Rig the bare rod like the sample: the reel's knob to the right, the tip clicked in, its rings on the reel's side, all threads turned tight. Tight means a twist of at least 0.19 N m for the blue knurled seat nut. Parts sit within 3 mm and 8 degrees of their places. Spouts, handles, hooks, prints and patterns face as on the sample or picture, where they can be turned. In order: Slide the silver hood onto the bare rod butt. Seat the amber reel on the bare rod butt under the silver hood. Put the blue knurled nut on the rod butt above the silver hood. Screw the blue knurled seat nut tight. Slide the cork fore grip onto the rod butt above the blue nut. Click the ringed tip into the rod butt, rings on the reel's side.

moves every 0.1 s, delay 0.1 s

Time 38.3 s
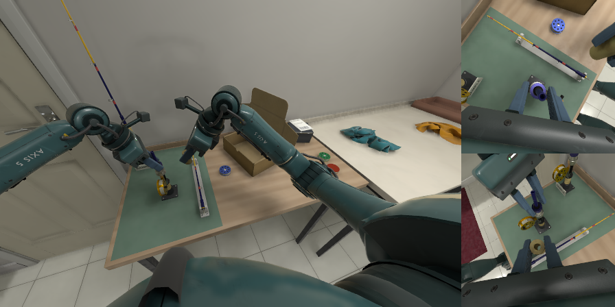C541 R465584336440580503506500600023e554585315 L441594338533591524558501419035e382559263 E483541

L500502501512500485500
L500502500512500484500
L502502497511500485500
L505503495511500485500
L510506501512500485500
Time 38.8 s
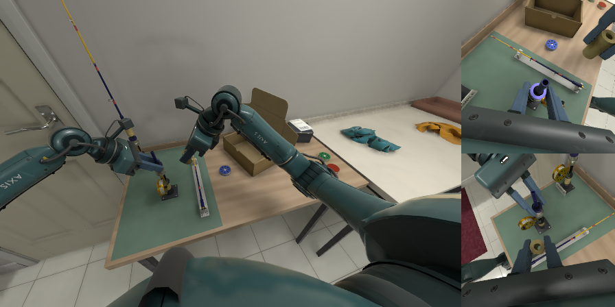C541 R465584336440580503506500600023e554585315 L442595338555574540558501418030e377567251 E483541

L518510507511501484500
L525509512510501484500
L525507513509501485500
L514504513507502489500
L500502511505501493500
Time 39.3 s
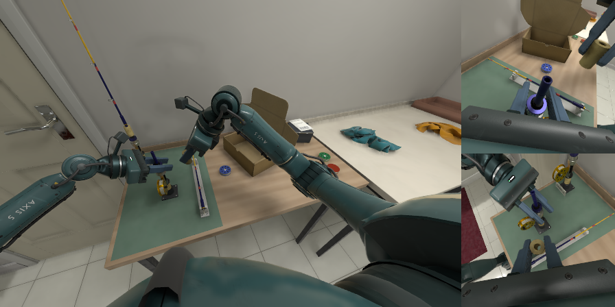C541 R465584336440580503506500600023e554585315 L450597343572545553559501419031e380579245 E483541

L487498502
L476498493
L471498489
L473497488
L485497489
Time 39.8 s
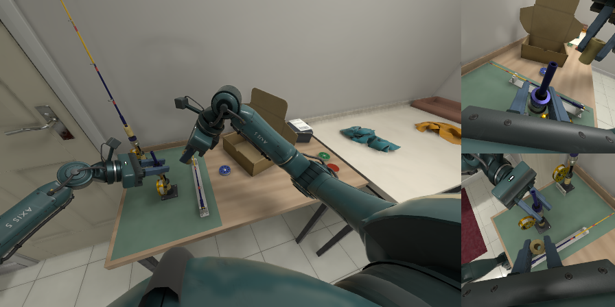C541 R465584336440580503506500600023e553585316 L445598341575538553557501418032e379582241 E483541

L498500490
L511502499
L520503508
L527503513
L526503514
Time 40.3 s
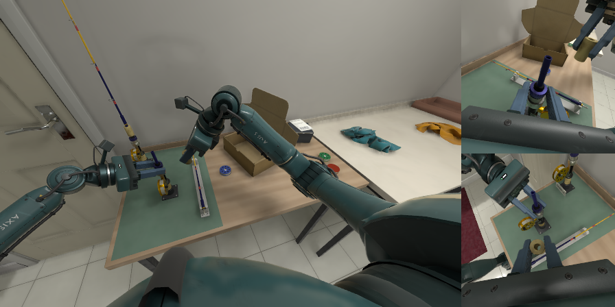C541 R465584336440580503506500600023e554585315 L445597340574538555559502419031e378581239 E483541

L515502514
L500501512
L486499502
L476498492
L471497488
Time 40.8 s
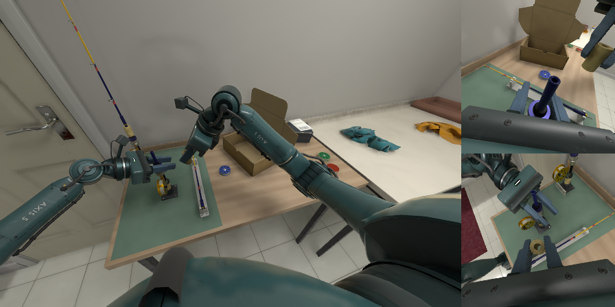C541 R465584336440580504506500600023e553585316 L449598345575539553557501418032e381583245 E483541

L473496488
L485496489
L497500490
L511502498
L520503508
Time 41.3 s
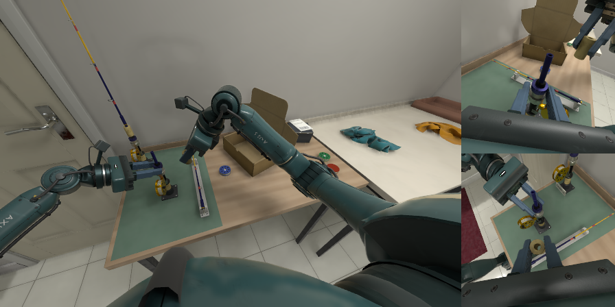C541 R465584336440580503506500600023e554585315 L442597337575538554558501419030e377581236 E483541

L527503514
L527503515
L515502514
L500501511
L485499502
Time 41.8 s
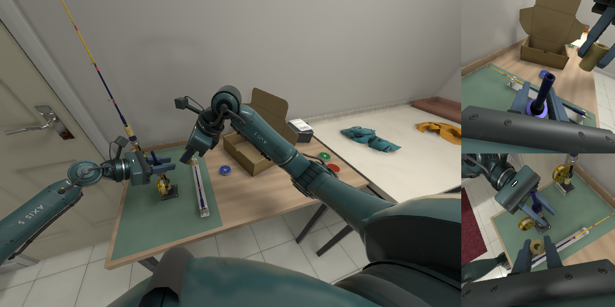C541 R465584336440580503506500600023e554585315 L451598344575538554558501419030e382583245 E483541

L476498492
L470497488
L473496488
L485496489
L497500490
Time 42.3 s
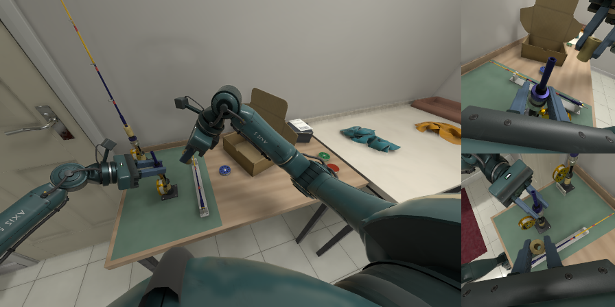C541 R465584336440580503506500600023e553585316 L443597340576538553557501418032e378582239 E483541

L511502498
L520503508e505500514
L527503513
L526503514
L515502514
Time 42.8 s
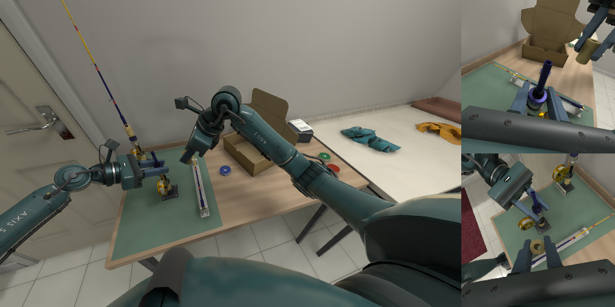C541 R465584336440580503506500600023e554585315 L447598341574538555559501419031e379582241 E483541

L500501512
L486499502
L476497492
L470496488
L472495489
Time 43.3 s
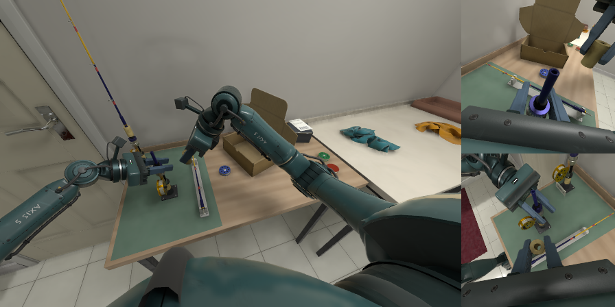C541 R465584336440580503506500600023e553585315 L447598343575539553557501418032e380582243 E483541

L480496496
hold
hold
hold
L497500497
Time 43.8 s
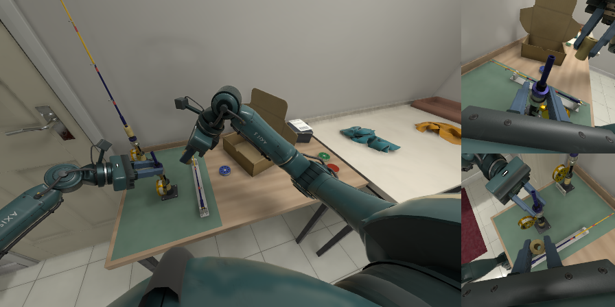C541 R465584336440580504506500600023e553585315 L442597339576538552557500418032e378581238 E483541

L504500493
L512500498
L520501507
L527501512
L528502514
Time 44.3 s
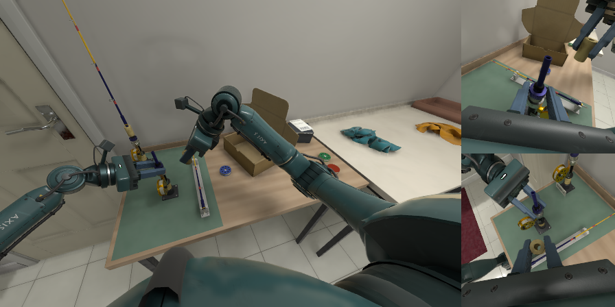C541 R465584336440580503506500600023e554585315 L445597339574538555559501419031e378581239 E483541

L517501514
L503501512
L489499503500501500500
L481498494
L476498491
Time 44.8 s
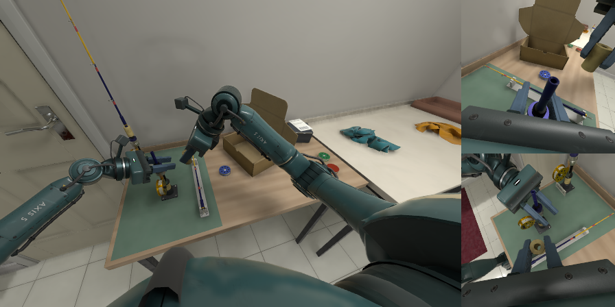C541 R465584336440580504506500600023e553585315 L450598345575538553557501418031e381583245 E483541

L477498490501500500484
L486498493
L495499497500500501500
L497499498500506501500
L498499497500512501500
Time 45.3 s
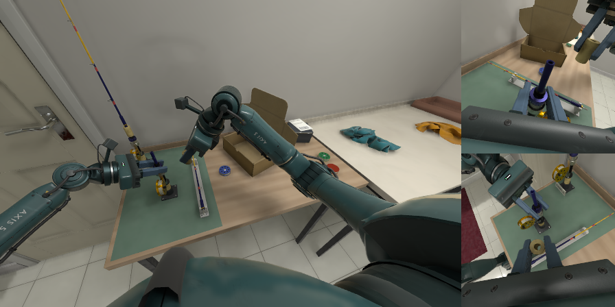C541 R465584336440580503506500600023e554585315 L445597340576538553557500418027e379582240 E483541

L498499497500515501500
L498499497500515500500
L498498498500514500500
L499498498500512500500
L499498499501508500500
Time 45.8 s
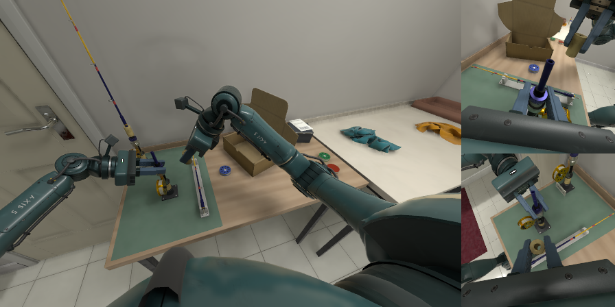C541 R465584336440580503506500600023e554585315 L445597339586539533536500407027e382582247 E483541

hold
hold
L500498500500505500500
L500498499500509500500
L500499499501511500500
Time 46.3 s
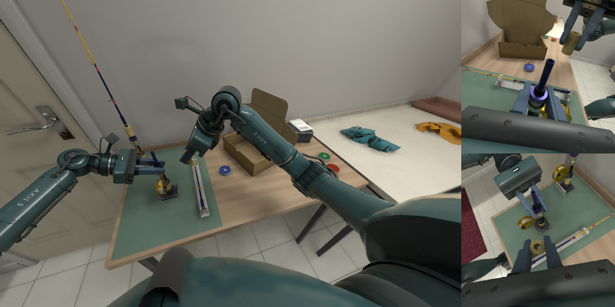C541 R465584336440580503506500600023e554585315 L445597339588539526528500404027e384582250 E483541

L500499499501510500500
hold
hold
hold
L500500500500501500513
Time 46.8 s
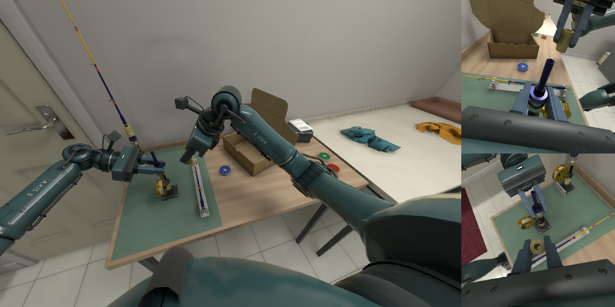C541 R465584336440580503506500600023e554585315 L445597338591539516517500401027e386581255 E483541

hold
R497497500500502500500 L496499499
R493493499500506500500 L490496498500501500505
R484485497500511500500 L480492496500501500500
R477479496500515500500 L472489494500502500504
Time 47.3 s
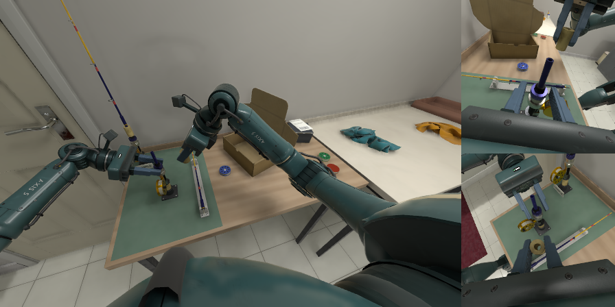C541 R462582335441580507512500599023e552584316 L442596338591539515516501401042e386581255 E483541

R473478495500517500500 L467489492500502500500
R475481496500516500500e468488502 L468490490500502500500
R483489498500511500500 L476494492500502500500
R492496500500505500500 L486496495500502500500
L494498498
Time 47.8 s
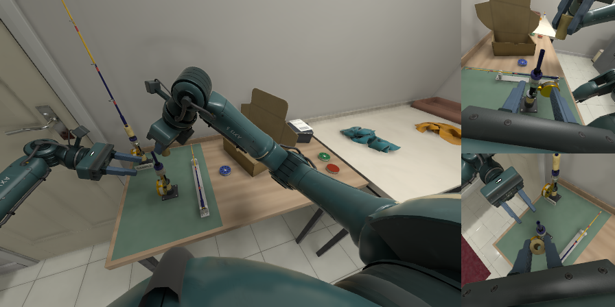C541 R451573334445580522537500593023e538578318 L427592334591539512513500401046e382576253 E483541

hold
hold
hold
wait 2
R493501503499501500500
R486501506
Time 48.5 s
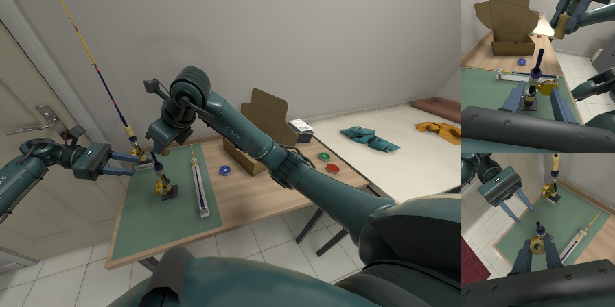C541 R451573334445580522537500593023e537578318 L426591334591539511512500401046e381576253 E483541

R478501509
R473501511500501499500
R476502511
R482504508500501500500
R491504504
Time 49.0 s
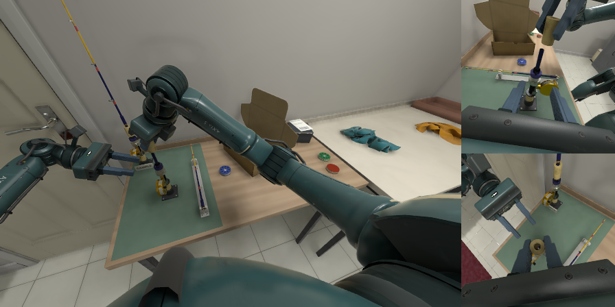C541 R439574339446581522538501592023e529573318 L426591334591539511512500401046e382576253 E483541

R497505501
R500507500
R500508500
R500507500
R500507499
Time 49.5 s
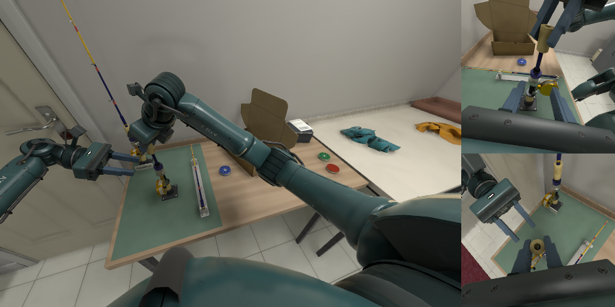C541 R437577340446581523539500592023e528574317 L426591334591539511512500401046e381576253 E483541

hold
hold
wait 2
R500506500
R500506499
R500505498
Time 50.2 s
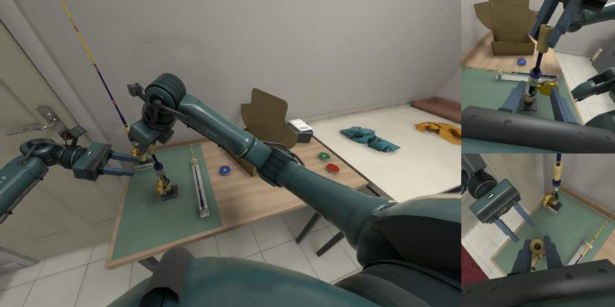C541 R438577340445580523539500592023e528575317 L426591334591539511512500401046e381576253 E483541

R499502499
R499502500 L500500500
R499503500
R499504500
R500505500498500500500
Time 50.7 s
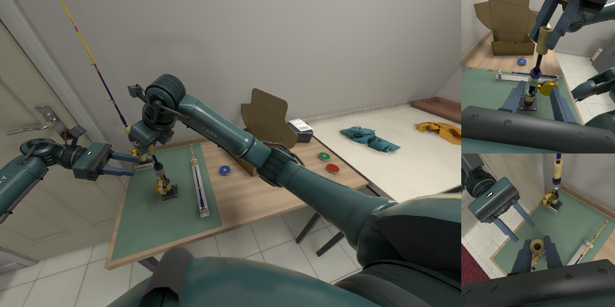C541 R437578341446581523539500592023e528575317 L426591334591539511512500401046e381576253 E483541

R500506500
R500506499498499499500
R500506499
R500506499
R500506500498500499500
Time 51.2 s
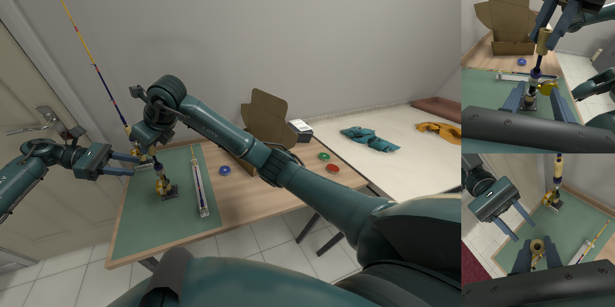C541 R438578341445581521538502592023e528575317 L426591334591539511512500401046e381576253 E483541

R500507500
hold
R500507499
R500507499
R500508500498500499500
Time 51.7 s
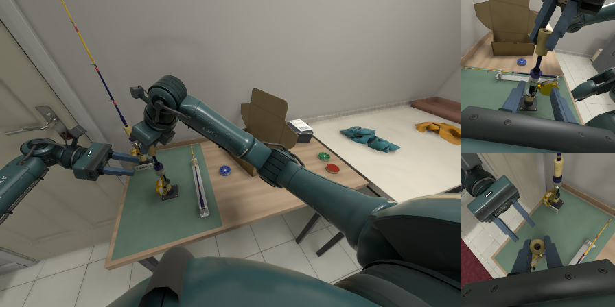C541 R438579341445581521539503592023e528575317 L426591334591539511512500401046e381576253 E483541

R500507500
hold
hold
R500507500498499499500
R500500500500500500500
hold
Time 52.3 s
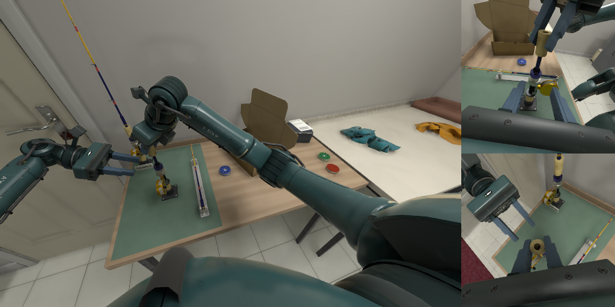C541 R438579341445581519538504592023e529575317 L426591334591539511512500401046e381576253 E483541

hold
hold
hold
R500503500
R500507500
R500513501501500499500
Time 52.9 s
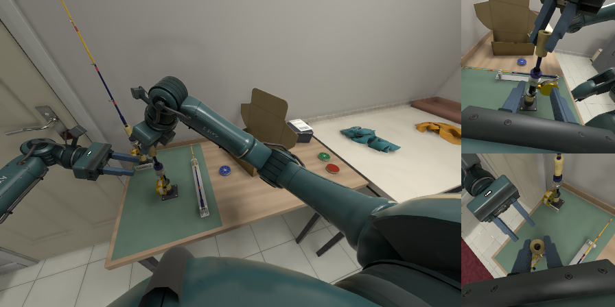C541 R438579341445581520539503592023e529575317 L426591334591539511512500401046e381576253 E483541

R500521501
R500524501500500498500
R500525501501500498500
R499523502
R499521502
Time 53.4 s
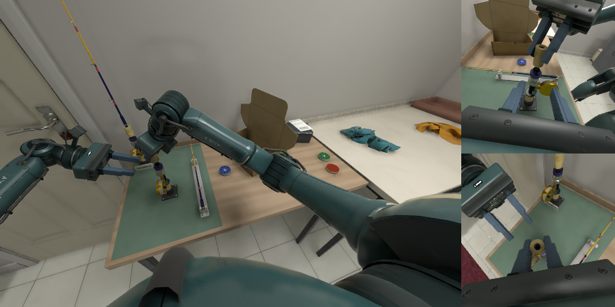C541 R438587341446581522538501592023e530579316 L426591334591539511512500401046e381576253 E483541

R499518502499501498500
R499515502
R499512502
R499509502499500498500
R499506502499500499500
R500503502
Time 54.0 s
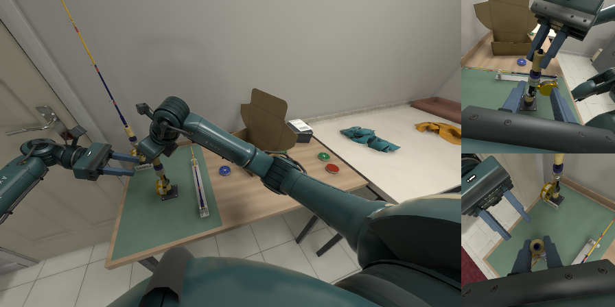C541 R437589341446581522539500592023e531580315 L426591334591539511512501401046e381576253 E483541

hold
hold
R500501501500500499512
R500499500
R504494498
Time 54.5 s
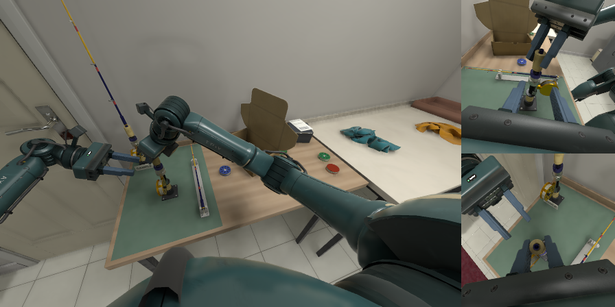C541 R438589341446581522538500592030e532580315 L426591334591539511512500401046e381576253 E483541

R509489496499501500500
R515486495498503500500
R520490493495507501500e509505500
R529510491490514502500e517520492
R537532489485521502500e527534484
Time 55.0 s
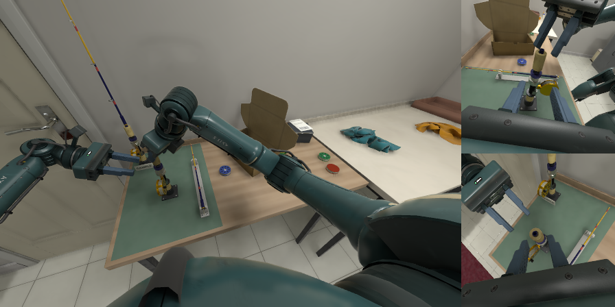C541 R445584338447582522545506589035e534580316 L426591334591539511512500401046e382576253 E483541

R541542486483525503500
R543543484483526503500
R545541482483526502500
R544538481483525502500e540527472
R535535484486522502500e538518478
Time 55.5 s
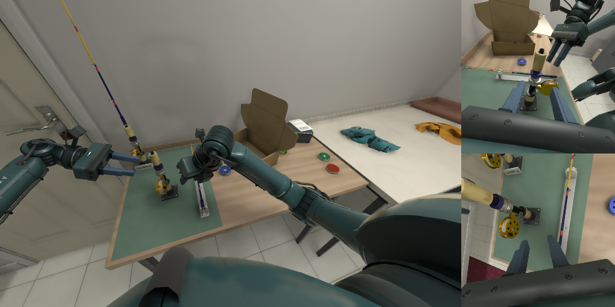C541 R468606328452585520578532553035e552599304 L426592334591539511512500401046e381576253 E483541

R524530489489518502500e528513481
R512521494492512501500e513509486
R503512498496507500500
R500506500
hold
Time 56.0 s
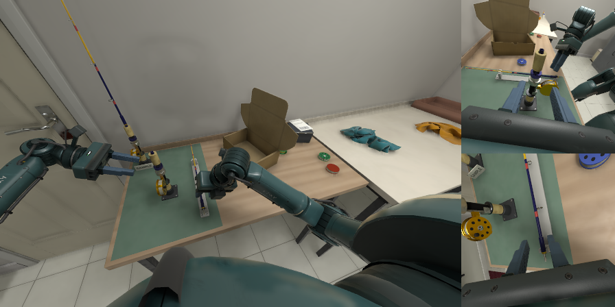C541 R477617324454587519588540527035e564606294 L426591334591539511512500401046e381576253 E483541

R500500500499500500500
hold
hold
R498504498
R497509497
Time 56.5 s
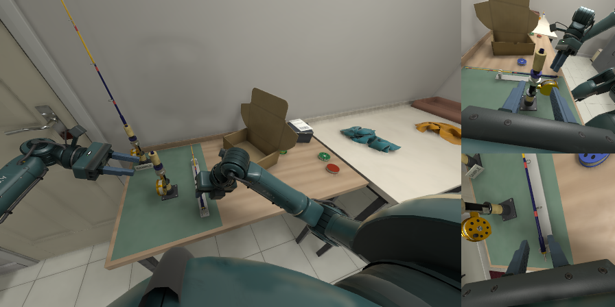C541 R477617324454587518588540527035e564606294 L426591334591539511512500401046e381576253 E483541

R495514496500501500500
R494516498
R494516500
R495515501
R497511501
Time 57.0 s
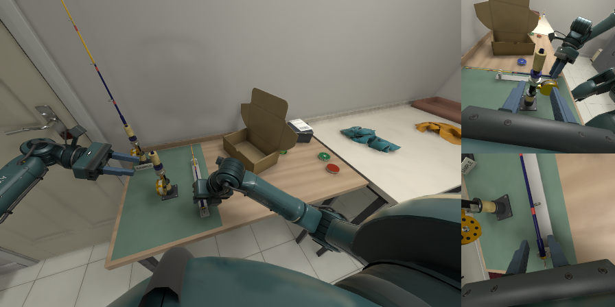C541 R474625323455587519588540526035e563608292 L426591334591539511512500401046e381576253 E483541

R498507501
hold
R499501500
hold
R500500500500500500465
hold
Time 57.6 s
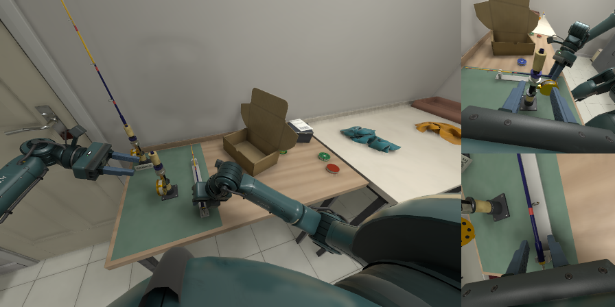C541 R473628323455587519588540526035e563608291 L426591334591539511512500401046e381576253 E483541

hold
hold
hold
hold
hold
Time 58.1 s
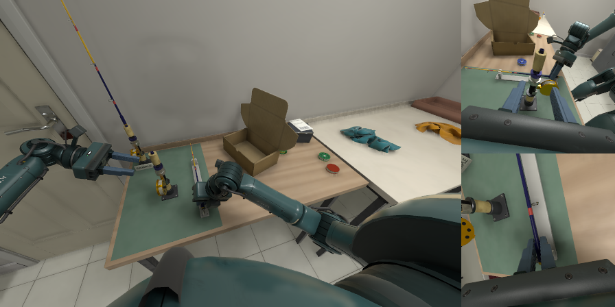C541 R473628323455587519588540526010e563608291 L426591334591539511512500401046e381576253 E483541

hold
R500492500
R500484500500499501500 L500499500500500501500
R501478500500493505500 L500498500
R503475499500486509500 L500496501500501502500
R507474499500480514500 L501495501500501503500
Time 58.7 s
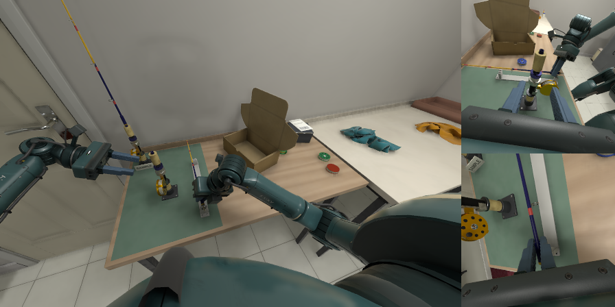C541 R474621323449585515584544532010e564607292 L426591334591540511512501401046e381575253 E483541

R511473500500476517500 L501493502500501503497
R512472501500474518500 L500492502499501503500
R510469503501474519500 L500490502499501503500
R506466505503475520500e506495503 L500489502500501504500
R502464506505476521500 L501487502500502504500
